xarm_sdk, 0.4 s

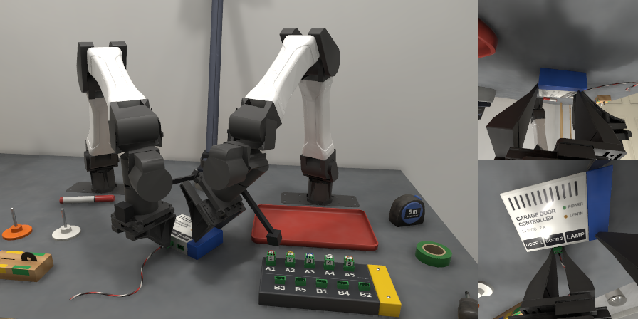R 344 -30 865, 0 0 -100, 50 86 0, 14. L 321 56 879, -23 -65 -73, 89 -45 12, 68. Camera 960 199 1261, -94 -12 -33, -12 99 0
right.set_servo_cartesian([343.8, -29.7, 864.9, 179.9, -0.2, 149.8])
right.set_gripper_position(158)
left.set_servo_cartesian([320.8, 56.3, 878.5, 170.9, 42.6, 56.9])
left.set_gripper_position(775)

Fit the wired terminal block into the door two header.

right.set_servo_cartesian([342.0, -28.9, 864.9, 180.0, -0.2, 149.1])
right.set_gripper_position(103)
left.set_gripper_position(745)
